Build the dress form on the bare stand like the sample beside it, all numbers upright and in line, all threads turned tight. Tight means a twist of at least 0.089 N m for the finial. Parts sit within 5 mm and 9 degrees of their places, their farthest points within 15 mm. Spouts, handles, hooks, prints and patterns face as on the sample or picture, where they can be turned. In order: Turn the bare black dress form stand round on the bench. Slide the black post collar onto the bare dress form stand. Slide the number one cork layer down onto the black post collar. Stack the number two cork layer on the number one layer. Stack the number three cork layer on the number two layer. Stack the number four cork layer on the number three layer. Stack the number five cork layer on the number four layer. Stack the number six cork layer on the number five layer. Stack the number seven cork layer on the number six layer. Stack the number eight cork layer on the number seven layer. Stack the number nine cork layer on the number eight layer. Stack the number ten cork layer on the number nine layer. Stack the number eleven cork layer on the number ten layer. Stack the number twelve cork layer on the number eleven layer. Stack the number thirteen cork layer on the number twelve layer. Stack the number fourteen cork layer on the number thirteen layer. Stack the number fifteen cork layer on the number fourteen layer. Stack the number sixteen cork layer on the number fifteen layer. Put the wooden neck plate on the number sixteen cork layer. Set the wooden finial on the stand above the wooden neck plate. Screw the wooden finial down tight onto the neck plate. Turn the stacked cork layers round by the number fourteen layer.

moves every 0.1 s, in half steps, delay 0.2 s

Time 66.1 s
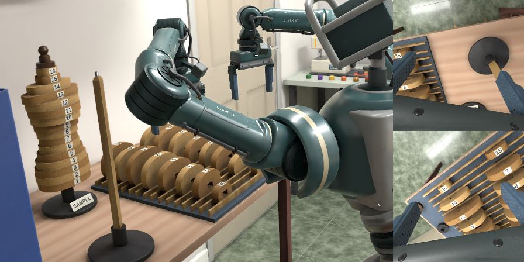C518 R533587592500600501415501448110e607546595 L484586523499600500414500448110e480548450

hold
R500496500 L500496500
R500486500e500486500 L500486500e500486500
R500472500e500470500 L500472500e500472500
R500460498e500458500 L500460500e500460500
R500450498e498456498 L500450500e502454500
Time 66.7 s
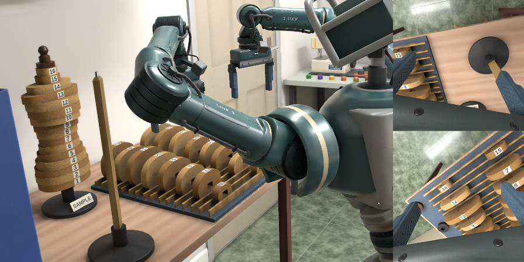C518 R533584593500600501415501448110e607543595 L484583523499600500414500448110e480545450

R500446500e498454498 L500446500e504452501
R500450502e498456498 L500452500e502454500
R500456500e500458500 L500458500e500458500
R500460500e500458500 L500458500e500458500
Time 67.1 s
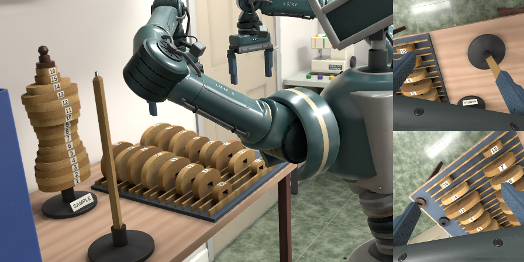C518 R533574592500600501415501448110e607534595 L484573523499600500414500448110e480536450

R500462500e500460502 L500460500e498460500
R500460500e500458502 L500460500e498458500
R500458500e500456500 L500458500e500456500
R500456500e500456500 L500456500e500456500
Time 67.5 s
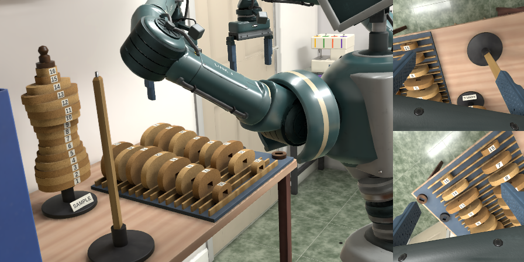C518 R533564592500600501415501448110e607525595 L484563523499600500414500448110e480527450

R500456500e500456500 L500458500e500458500
R500456500e500456500 L500458500e500458500
R500460500e500458500 L500460500e500458500
R500468500e502460502 L500466500e498462500
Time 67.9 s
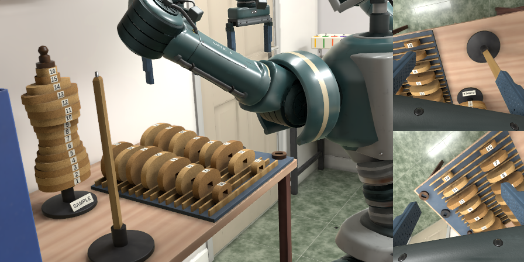C518 R533556592500600501415501448110e607516595 L484555523499600500414500448110e480518450

R500480500e501470504 L500480500e496472499
hold
hold
hold
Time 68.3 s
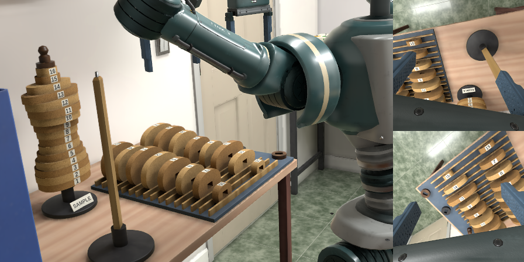C518 R533552592500600501415501448110e607510595 L484550523499600500414500448110e479512450

hold
R500498500
L500498500 B500500501
B501499506
B503498515
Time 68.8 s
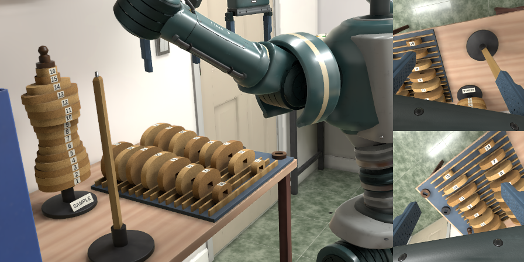C518 R533551592500600501415501448110e607510595 L484550523499600500414500448110e480512450

B506496524
B508495533
B510494542
B511493550
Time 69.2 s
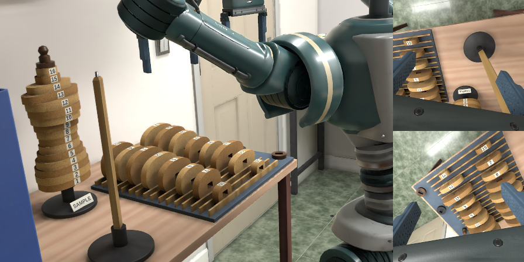C518 R527551591500600501418501442110e601510598 L482550519499600500418500443110e483512445

B513492557
B514491563
B516490569
B517489574
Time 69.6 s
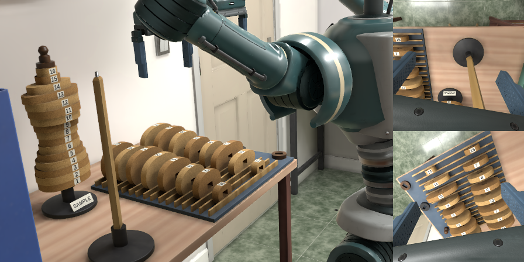C518 R513551585500600501428501430110e584510604 L481550507499600500428500431110e493512434

B518489579
B519489582
B520489584
B520488585
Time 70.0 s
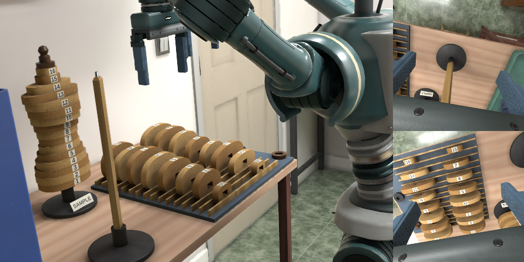C518 R493551572500600501448501414110e561510608 L481550488499600500448500415110e509512422

B520488586
B519488586
B519489584
B519489581
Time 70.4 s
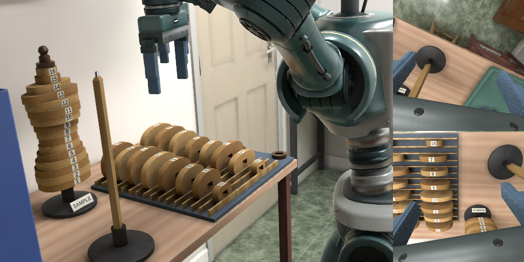C518 R479551557500600501468501405110e534510606 L486550472499600500467500405110e530513413

B518489577
B517490573
B515491568
B514491561
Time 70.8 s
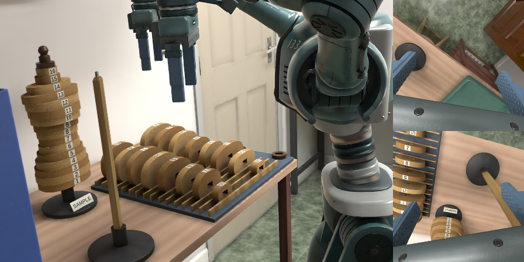C518 R468551538500600501490501400110e511510599 L494550457499600500490500401110e550513410

B512492554
B511493547
B509495539
B507496531
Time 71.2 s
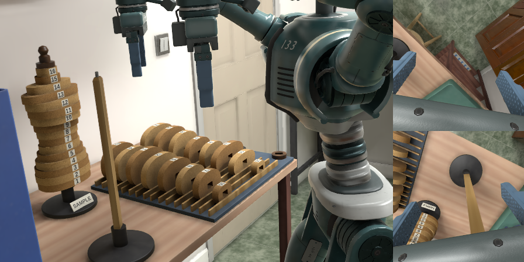C518 R463551522500600501508501400110e495510590 L503550447499600500507500400110e565512410

B505497522
B503498513
hold
hold
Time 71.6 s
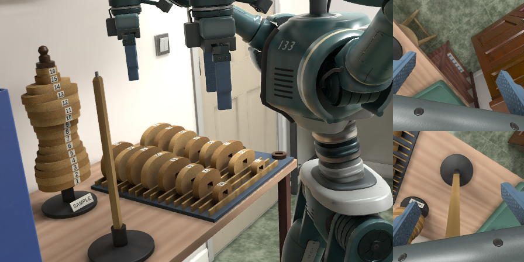C518 R462551517500600501514501401110e489510586 L506550444499600500513500401110e571512411

hold
hold
hold
R498498500500504500460
R496496499500508500460
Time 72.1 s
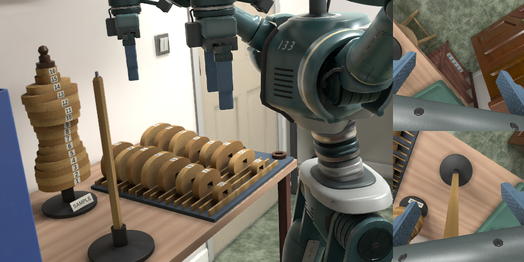C518 R462551517500600501514501401110e489510586 L506550444499600500513500401110e571512411

R492494501500514500460
R486492500500520500460
R480488501498528500460
R478486501498534500461
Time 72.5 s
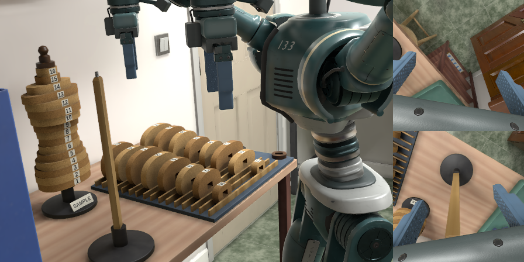C518 R460550517500600500504500400077e489510585 L506550444499600500513500401110e571512411

R476486500500538502500
R476486500500540502500
R476486500498540502500
R478488501498540500500
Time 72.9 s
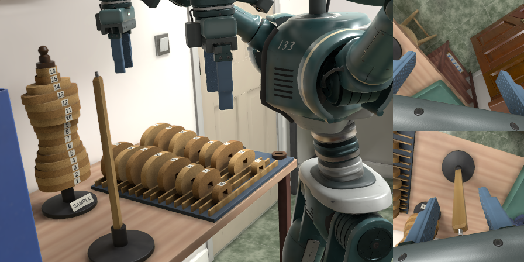C518 R456548517499600500482500402045e490509582 L506550444499600500513500401110e571512411

R482490501500540500500
R486492500500540500500
R490494500500540500500
R492496501502538500500
